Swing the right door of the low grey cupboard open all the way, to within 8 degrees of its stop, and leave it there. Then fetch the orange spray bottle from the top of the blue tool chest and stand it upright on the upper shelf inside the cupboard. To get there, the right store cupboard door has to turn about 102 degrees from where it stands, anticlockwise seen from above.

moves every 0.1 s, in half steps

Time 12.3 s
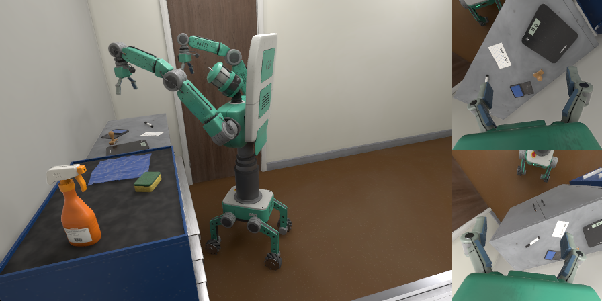C523 R433554703500600500462500407116e510533718 L361560620500600500462500407116e434546601

R503498502 L504498500
B497498504
B489493513
L506494501 B479485525
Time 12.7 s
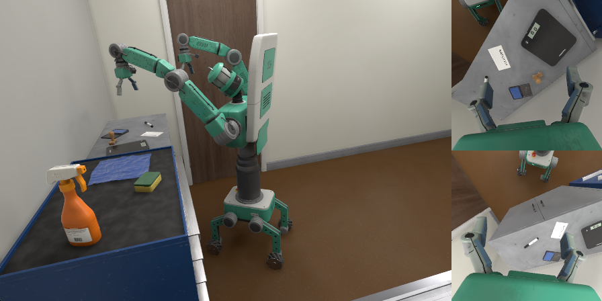C523 R434554701501600500465500406116e511533718 L365561616501600500465500406116e437546600

B469477536
B461470546
B455466553
B452463558
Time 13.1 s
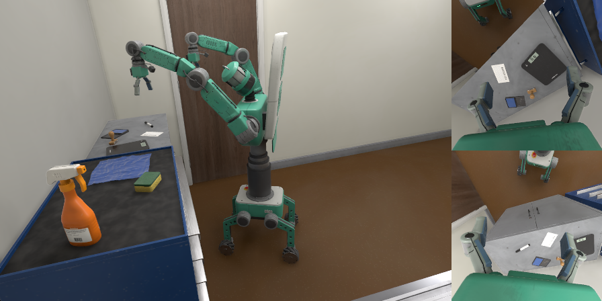C523 R448554696500600500476500403116e523533723 L389560603500600500476500403116e464546596

B450462561
B451463561
B454466557
B458469551
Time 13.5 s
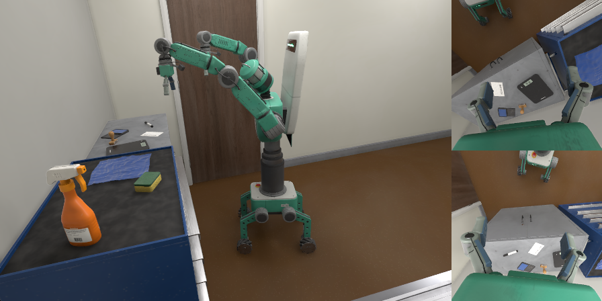C523 R469554690500600500496500400116e535533730 L430559587500600500496500400116e500546594

B465474541
B474481531
B484489520
hold
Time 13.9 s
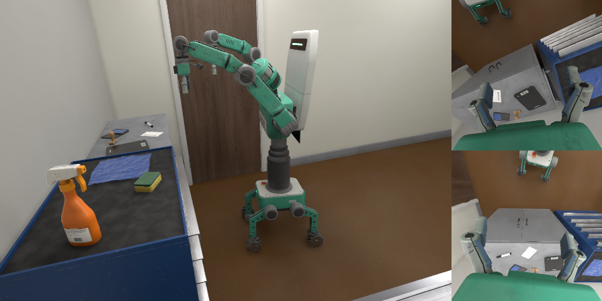C523 R478554690500600500505500400116e541533734 L448559584500600500505500400116e521546596

hold
hold
hold
hold
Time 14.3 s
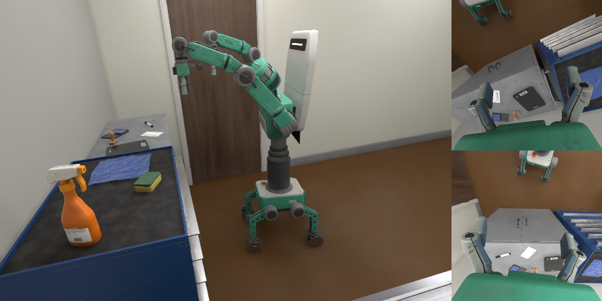C523 R478554688500600500504500400116e542533734 L447560582500600500504500400116e521546595

hold
hold
hold
hold
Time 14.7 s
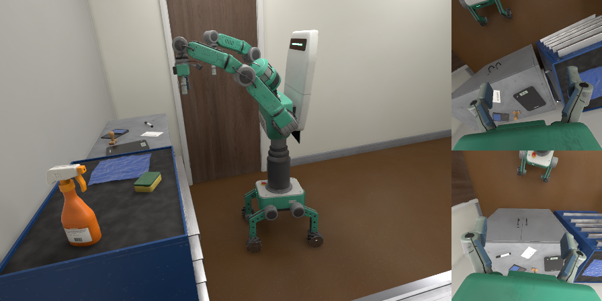C523 R478554689500600500504500400116e542533734 L447560583500600500504500400116e521546596

hold
R495516504499498502460
R484538507497494505460
R473558510496492507460
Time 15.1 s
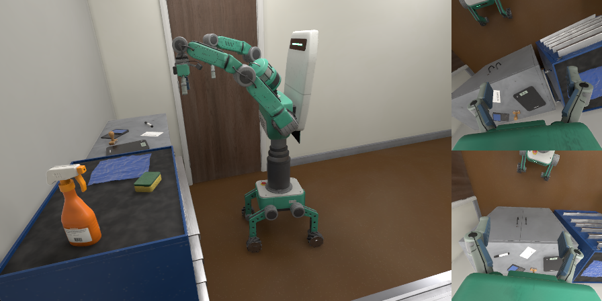C523 R475560689498600499507499400099e542532736 L447560583500600500504500400116e521546596

R466572511497490510460
R462584510496486511460
R462588510494486510466
R459592511494486510500
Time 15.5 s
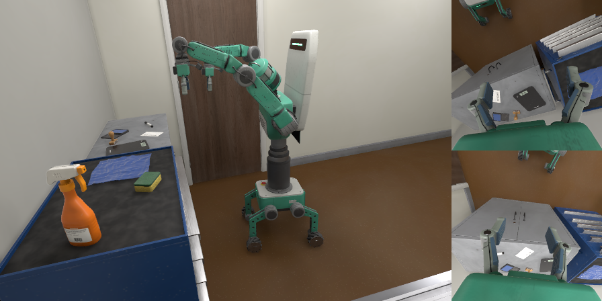C523 R466579691491599495517496402063e542532741 L447560583500600500504500400116e521546596

R457592510495486513500
R459592511495488513500
R459592511496488511500
R458592513496486511500
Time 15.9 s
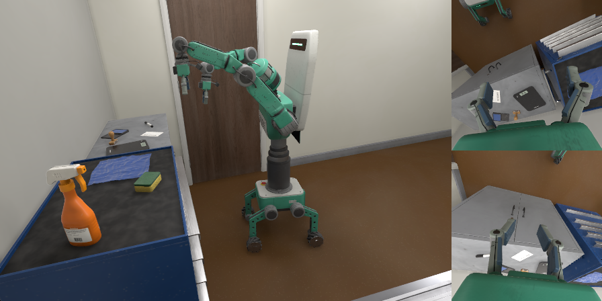C523 R457600693484598490527495404042e537533744 L447560583500600500504500400116e521546596

R457592510493486512500
R459592511493486512500e449522517
R459592511496486511500e445526515
R457592510496486511500
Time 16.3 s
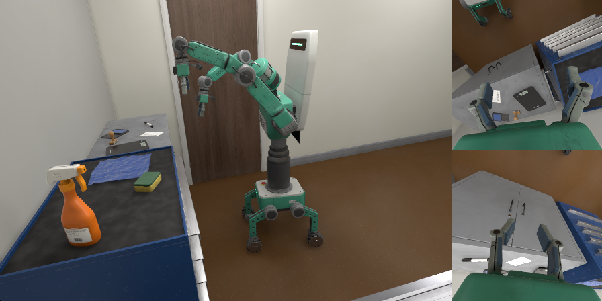C523 R447621694477596484538494408042e527538748 L447560583500600500504500400116e521546596

R457592510495486513500
R459592511495486513500
R459590511493488512500
R457590510494488510500
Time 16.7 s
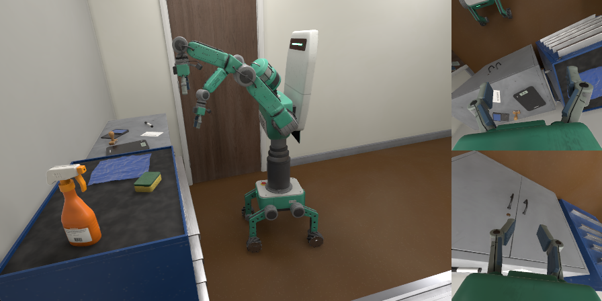C523 R437642696471593478548494412042e515545749 L447560583500600500504500400116e521546596

R457592510496486511500
R456594512495486513500
R456592512495486513500
R457590510495488513500
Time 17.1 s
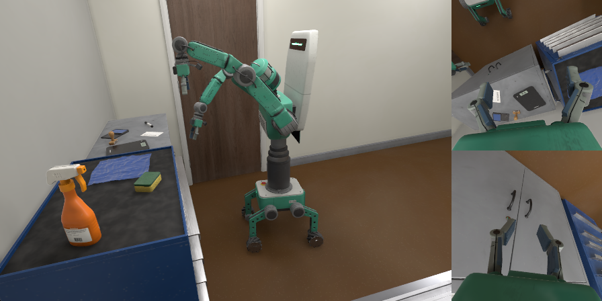C523 R428663698466590471557495418042e501557751 L447560583500600500504500400116e521546596

R457592510496488511500
R457592510494486510500
R456592512493486512500
R457592510495488513500
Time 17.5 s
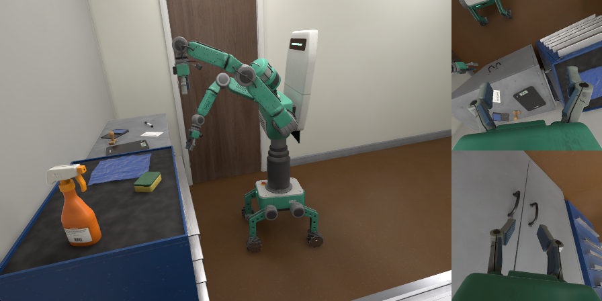C523 R418684700463585464566497425042e489575755 L447560583500600500504500400116e521546596

R458590508496488511500
R460586502497490510500
R461582496495492509500
R464574486496494507500
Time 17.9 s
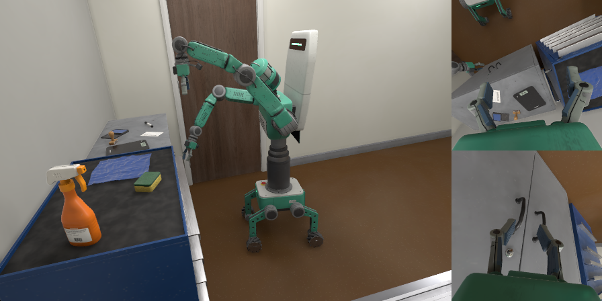C523 R409703699460582458572499430042e481597759 L447560583500600500504500400116e521546596

R466564483
R472554477
R476546477501500503500
R481538477
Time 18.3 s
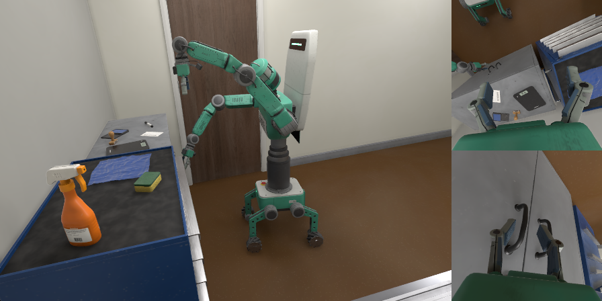C523 R403716694460581458572500431042e478614755 L447560583500600500504500400116e521546596

R483532481
R486524485
R490518490
R496508495
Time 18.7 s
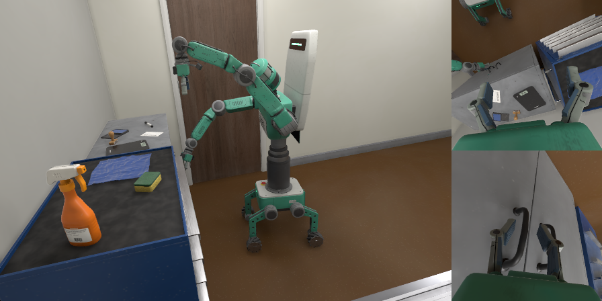C523 R400721691459581458572500431042e478624751 L447560583500600500504500400116e521546596

hold
hold
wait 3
R504492500
hold
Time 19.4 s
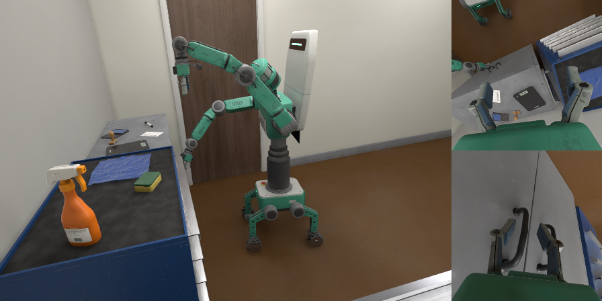C523 R400721691459581458572500431042e478624751 L447560583500600500504500400116e521546596

hold
hold
R502496501500500500460
R502496501500500500460
R502496501500500500460
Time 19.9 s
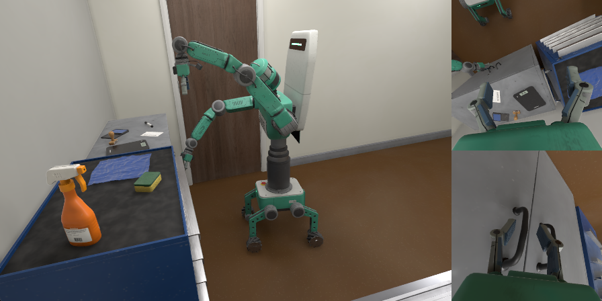C523 R400721691459581458572500431035e478624751 L447560583500600500504500400116e521546596

hold
R503496502498500499476
R510496494498498499500
R514496496
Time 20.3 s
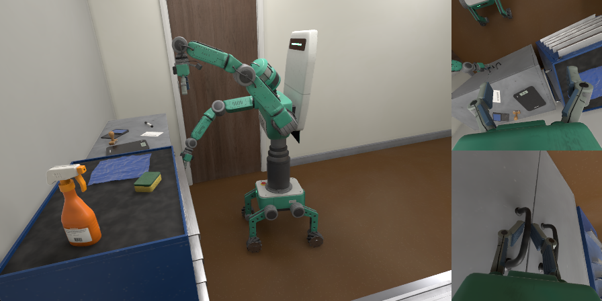C523 R399721692459581458572501430012e478624751 L447560583500600500504500400116e521546596

R526496503498496499500
R542496510499494497500
R562496520499490497500
R572496527499488497500
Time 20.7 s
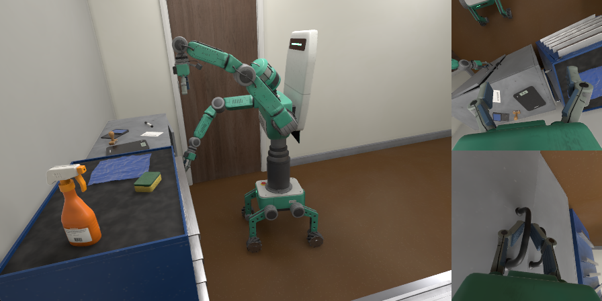C523 R408721696461581456576500435012e478619756 L447560583500600500504500400116e522546596

R583498536501486498500
R591498547501486498500
R593498555499486497500
R591498562499486497500
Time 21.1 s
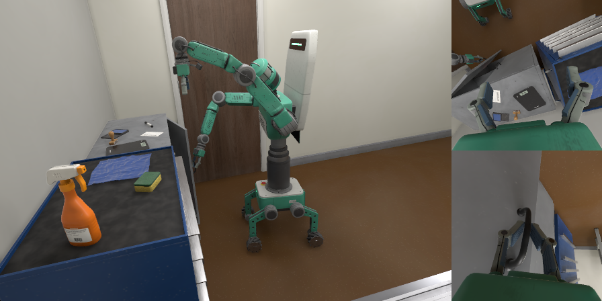C523 R426721707466581452582500443012e480610769 L447560583500600500504500400116e521546596

R589498567501486498500
R586498572501486498500
R578498577499488497500
R575498582499490497500
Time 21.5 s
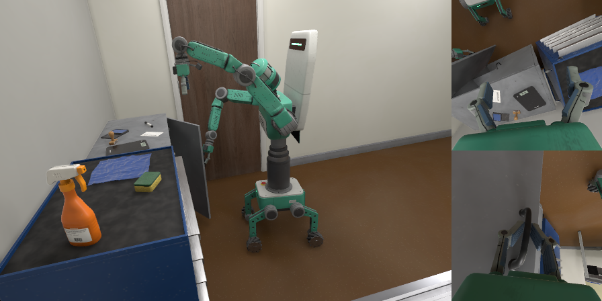C523 R443721724471581449587500451012e487607788 L447560583500600500504500400116e521546596

R569498585500490500500
R565498588501490498500
R560498592501492498500
R554498595501492498500e602548616
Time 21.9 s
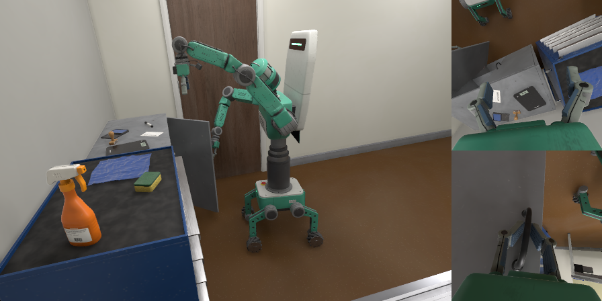C523 R454721744475581447591501458012e501610811 L447560583500600500504500400116e521546596

R547498599499494497500e613556608
R543498603499496497500
R535498603500496500500
R530498605
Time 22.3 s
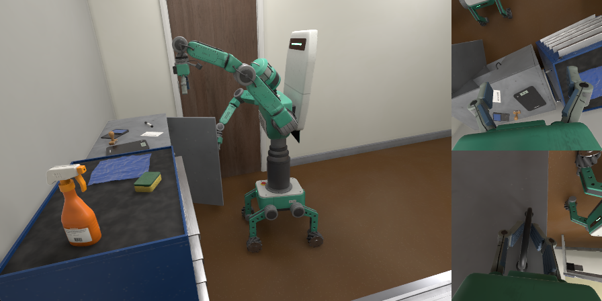C523 R461721767477581446592501461012e524620830 L447560583500600500504500400116e521545596

R524498606501498498500
R517498607
R511498605
R506498607
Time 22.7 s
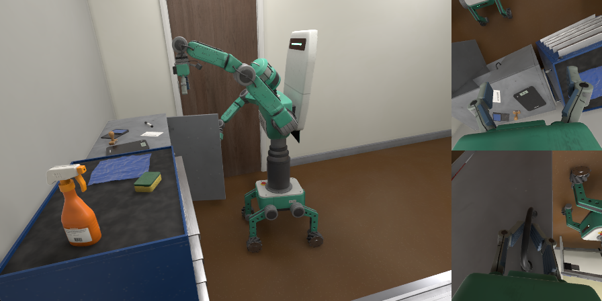C523 R461721790477581446593501462012e537623836 L447560583500600500504500400116e521546595

R500498608
R493498609501504498500
R489498609
R484498604502504497500
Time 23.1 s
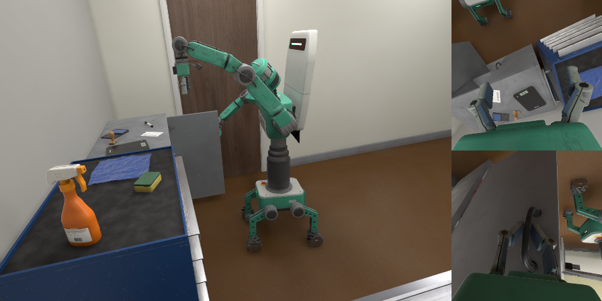C523 R456721812476580445592501461011e537625836 L447560583500600500504500400116e521546595

R482498596502506497500
R483498587502506497500
R485498574502506497500
R489498563
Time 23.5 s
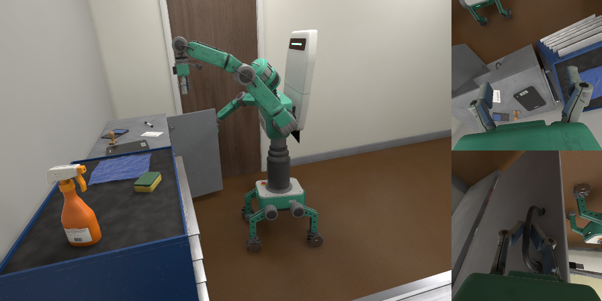C523 R449721827475580445591500458010e529628832 L447560583500600500504500400116e521546595

R495498553504504498500
R502498540
R509498528
hold
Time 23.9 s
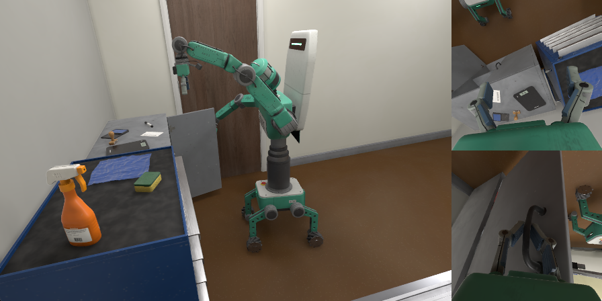C523 R446721832474580446591500458009e524631829 L447560583500600500504500400116e521546596

hold
hold
R519498515504502498522
hold
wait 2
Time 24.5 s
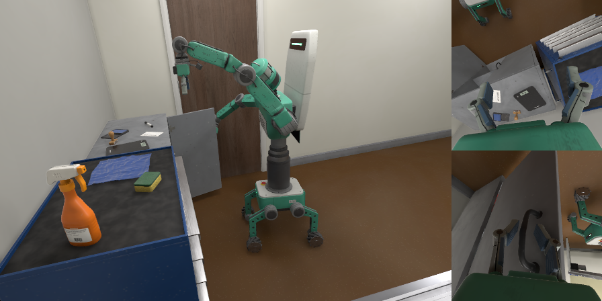C523 R448721834474581447590500457031e526631830 L447559584500600500504500400116e521546596

hold
hold
R503488499 L500500496501500503500
R509472512e510496506 L496498500502502508500
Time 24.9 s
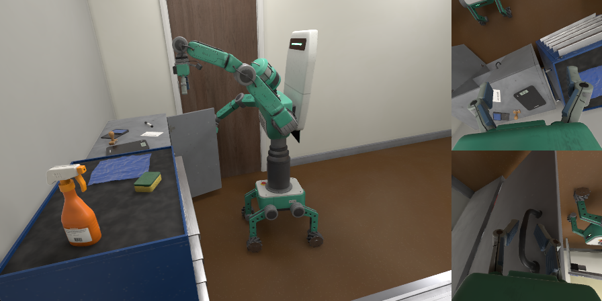C523 R448720835474581447590500457032e526630830 L447560583499600500504500400116e522545595

R518456524501502498500e523488513 L491496504503504515495
R533442535 L483498506503506523500
R552440539500504500500 L477496508503506527492
R579460536502508501500 L472496509504508533500
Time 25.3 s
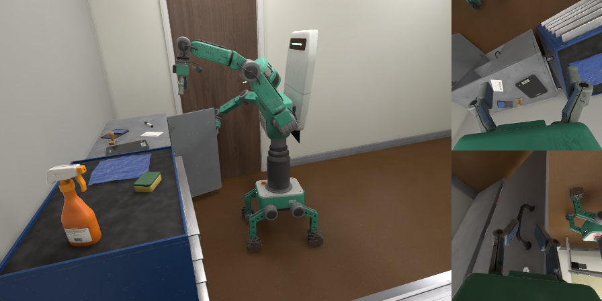C523 R457709843473581448589500454032e535625835 L442560585482598503499503400116e527541595

R599478529503510499500 L469496510505508535488
R608486520501512498500 L471494511505508535500
R609492507502514497500 L469494510503508534484
R604498488504516498500 L467496509503508534500
